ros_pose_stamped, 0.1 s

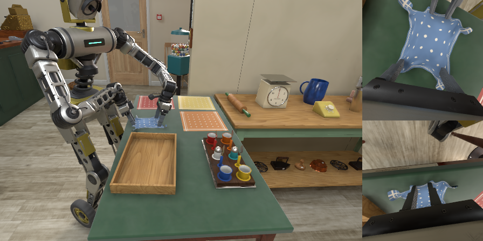R 250 60 16, 29 25 -93, -64 76 0, 27. L 360 145 15, -22 -21 -95, -67 74 0, 91. Base. Camera 909 -700 543, -38 80 -46, 89 45 4
right_pose: {position: {x: 0.2497, y: 0.0596, z: 0.0156}, orientation: {x: -0.336, y: 0.922, z: 0.068, w: 0.180}}
right_gripper: {position: 0.0266}
left_pose: {position: {x: 0.3604, y: 0.1454, z: 0.0155}, orientation: {x: 0.357, y: -0.921, z: 0.056, w: 0.144}}
left_gripper: {position: 0.0915}
base: {forward: 0.0000, left: 0.0000, turn_left: 0.000}

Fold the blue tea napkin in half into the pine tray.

right_pose: {position: {x: 0.2511, y: 0.0598, z: 0.0166}, orientation: {x: -0.336, y: 0.922, z: 0.065, w: 0.179}}
left_pose: {position: {x: 0.3614, y: 0.1465, z: 0.0174}, orientation: {x: 0.357, y: -0.921, z: 0.057, w: 0.144}}
left_gripper: {position: 0.0914}
base: {forward: 0.0001, left: -0.0001, turn_left: 0.000}
